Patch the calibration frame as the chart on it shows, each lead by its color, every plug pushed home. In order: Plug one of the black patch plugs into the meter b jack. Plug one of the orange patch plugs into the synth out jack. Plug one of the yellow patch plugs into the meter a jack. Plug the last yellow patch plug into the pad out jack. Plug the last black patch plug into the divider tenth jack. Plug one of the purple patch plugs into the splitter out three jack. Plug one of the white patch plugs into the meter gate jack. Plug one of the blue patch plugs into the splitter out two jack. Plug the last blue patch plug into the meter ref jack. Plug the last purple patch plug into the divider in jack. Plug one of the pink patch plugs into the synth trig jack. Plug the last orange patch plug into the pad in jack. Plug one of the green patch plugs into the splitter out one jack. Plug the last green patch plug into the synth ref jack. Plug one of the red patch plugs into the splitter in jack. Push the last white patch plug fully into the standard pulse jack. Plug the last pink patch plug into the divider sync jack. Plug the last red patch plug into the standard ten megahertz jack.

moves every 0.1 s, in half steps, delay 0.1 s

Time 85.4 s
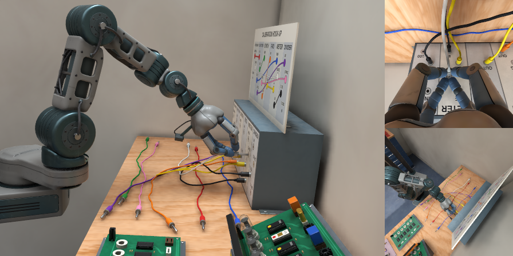C513 R536578515572569501548449571009t500482656i519500657m500510653r489500653e439496481

R513500500
R506500500
hold
hold
hold
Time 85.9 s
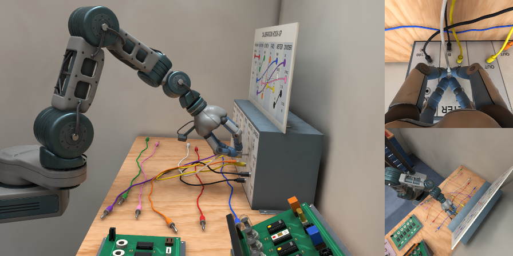C513 R538578515572569501548448571009t500482656i519500657m500510653r489500653e441497481

R504500499
R506500500t500510495i481500489m500491495r509500495
R510500501501500498500t500512495i479500488m500489494r511500494
R516498501500500494500t500515493i474500485m500485491r515500491
R521498500499500489500t500518490i470500481m500481487r519500487
R521500500500500485500t500520488i466500477m500478484r522500484
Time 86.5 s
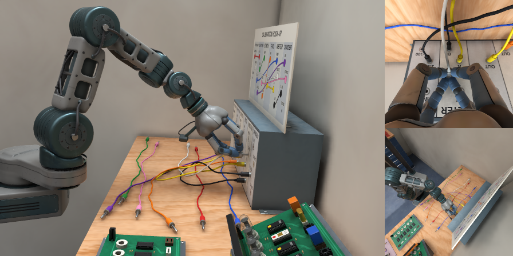C513 R540578515573568501547448571006t500483656i519500657m500509652r490500652e442497482

R521500500501500484500t500522486i463500473m500475480r525500480
R525500499501502484500t500524484i459500469m500472477r529500477
R529500501500502485500t500525483i458500467m500471475r530500475
R523498501501500490500
R519498500500500492500t500524484
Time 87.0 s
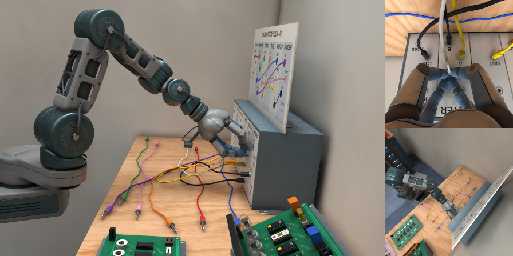C513 R543578515580560501542443571003t500485654i518500657m500508652r491500652e444498484

hold
hold
R523498499
R527498500
hold
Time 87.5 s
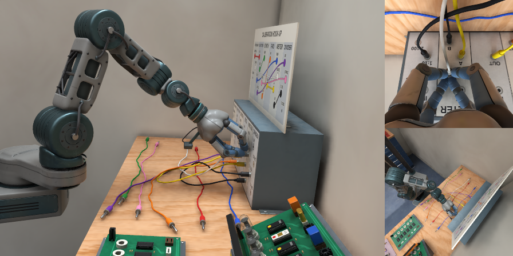C513 R543578515581559501541443571003t500485654i518500656m500508651r491500652e444499485

hold
R517498499t500519489i467500478m500477483r523500483
R509498499t500507497i488500494m500492495r508500495
R504498499t500499500i501500500m500501500r499500500
R500498500t500498500i502500500m500502500r498500500
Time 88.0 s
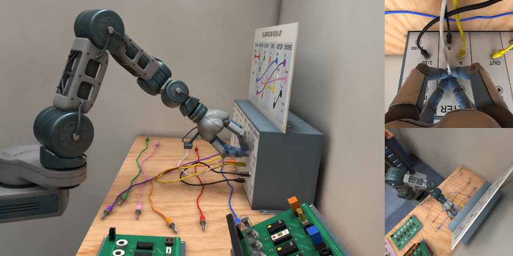C513 R543578515581558501540442571005t500485654i520500657m500509652r490500652e444498484

R487494500501500498500
R470488501
R448480505
R436474512t500499501m500504501r497500501
R423470525499498502500t500496502i501500500m500508503r493500503
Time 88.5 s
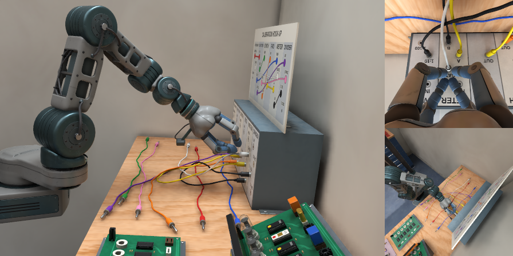C513 R536575516582557501540442571009t500483654i522500657m500511652r487500653e439497482

R417470539499492504500t500495503m500509504r492500504
R420474563498482506500t500496502i502500501m500508504r493500504
R431480583496470507500t500497501m500506502r495500502
R449488597494462506500
R466498603494456505500
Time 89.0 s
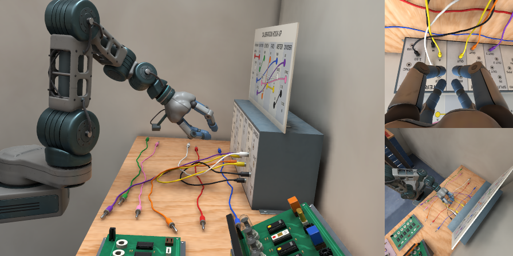C513 R516568531579560513530444578026t500477657i523500658m500522657r478500657e430494475

R483506604496452505500r499500500
R496510601495452503500
R506514598496452501500
R511518600496452501500
R518522600496452501500
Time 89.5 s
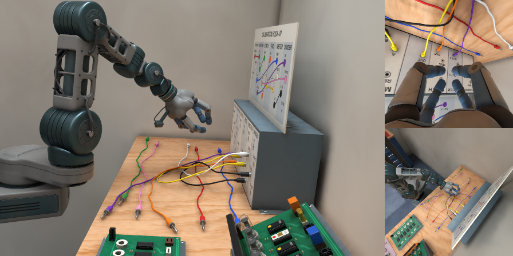C513 R513571558566563540496449586027t500477657i524500658m500523657r477500657e433494481

R521524601498450499500
R525528602499450498500
R532532602499452498500
R535538603499454498500
R537542603501456496500e585558564
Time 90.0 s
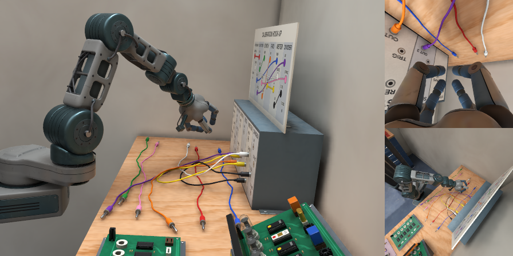C513 R519578586544565562460452578027t500477657i524500658m500523657r477500657e447499495

R539544600501460496500
R540550589501466498500
R534552580501476498500
R527550563501488498500
R517544539
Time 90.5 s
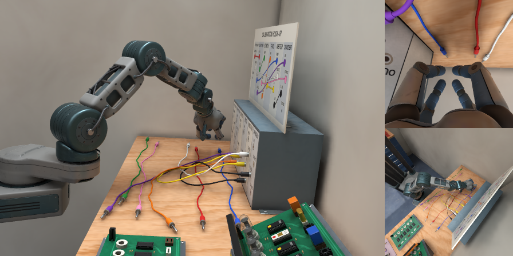C513 R527590610526564572438454563027t500476657i524500658m500523657r477500657e467515513

R512540522502498499500
R508526509
hold
hold
hold
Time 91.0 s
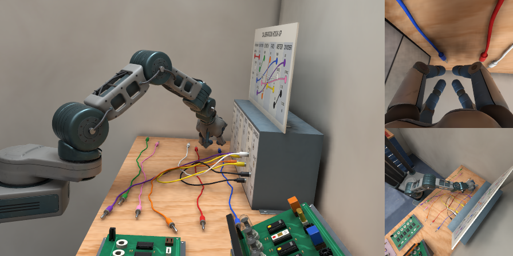C513 R529597614525563573437453562027t500476657i524500658m500523657r477500657e472522519

hold
Rt500482500
Rt500482501
Rt500480501
Rt500481500
hold
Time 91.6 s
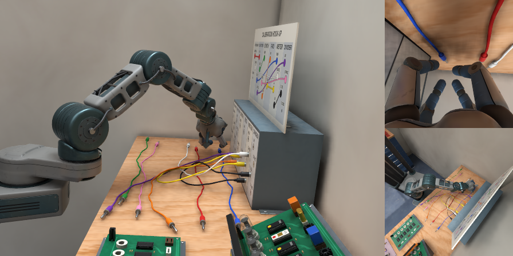C513 R530597614525563573437453562049t500455658i524500658m500523657r477500657e472522519

Rt500492499
hold
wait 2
R507510498
R512518495498502501500
R509524497
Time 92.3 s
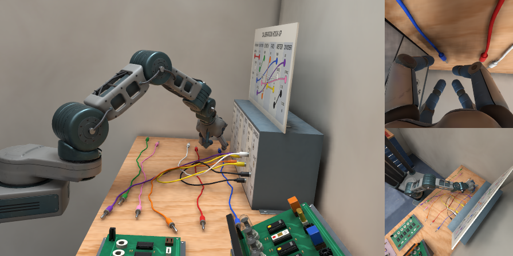C513 R530597614525564573437454562060t500444657i524500658m500523657r477500657e472522519

R501522498
R496516499
R494510498
R487504500
R481500500
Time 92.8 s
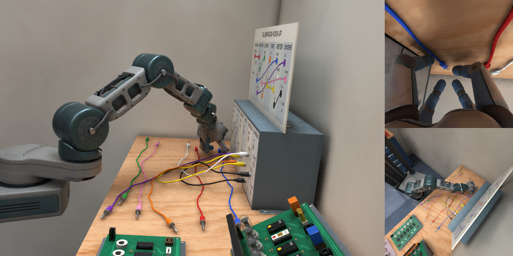C513 R531602613525564572438454563060t500444657i524500658m500523657r477500657e473524520

R479500500
R479500500
R479498500
R481496500
R487486500
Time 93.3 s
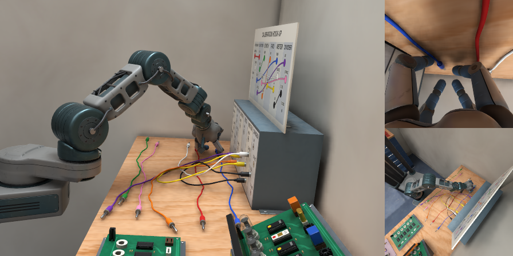C513 R525602613525564572438454563060t500444657i524500658m500523657r477500657e471522520

R498478499
R511480499502500507500
R521488498502500513500
R528494496502500515500
R524494497500500513500
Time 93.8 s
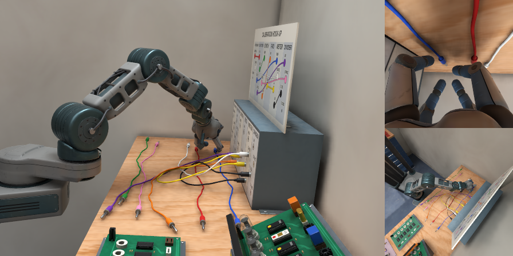C513 R526599613523565573440451563060t500444657i524500658m500523657r477500657e471521518

R513496498
hold
R500500500502498501500
R500500500
R502500499500500500500
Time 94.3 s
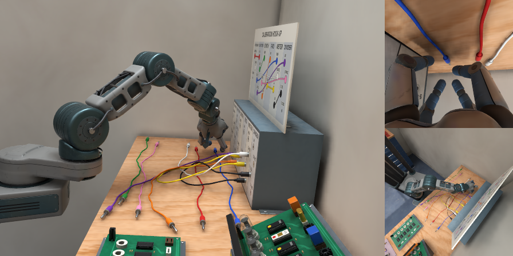C513 R529598613518566573443447562060t500444657i524500658m500523657r477500657e474523518

Rt500520501
Rt500518502
Rt500518501
Rt500517499
hold
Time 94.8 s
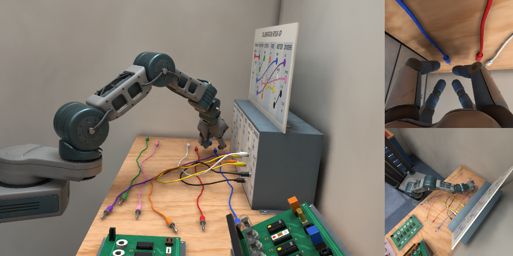C513 R529598612518566573443447562041t500463659i524500658m500523657r477500657e474523518

hold
hold
hold
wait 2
R504504501498492501500
R507508504496484501500
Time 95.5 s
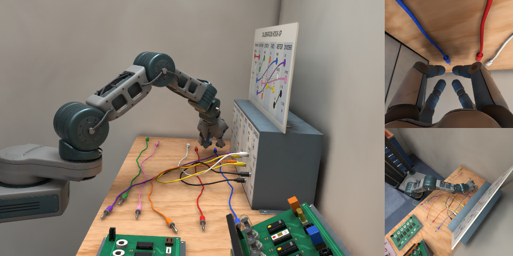C513 R529598612518566573442447562028t500476658i524500658m500523657r477500657e474523518

R510516507493478502500
R510518509493474502500
R510524509494478500500
R507528511496484501500
R503526511
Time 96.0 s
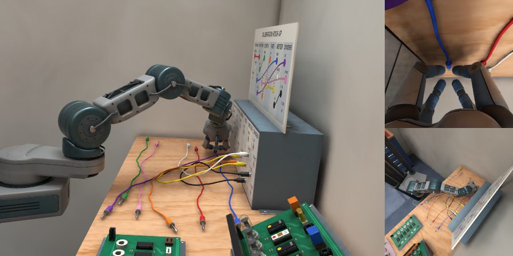C513 R531603614504570571432450553028t500476658i524500658m500523657r477500657e482532522

R501524509
R501514504
hold
Ri501500500
hold
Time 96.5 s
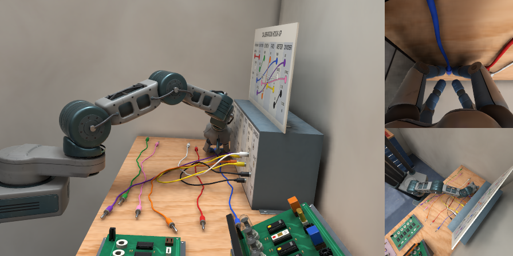C513 R532606616502571571431450552027t500477657i523500657m500523657r477500657e484537524

Ri502500500
Rt500504500i496500500m500496500r504500500
hold
Rt500502500i501500500r504500500
Rt500502499i497500499m500497499r503500499
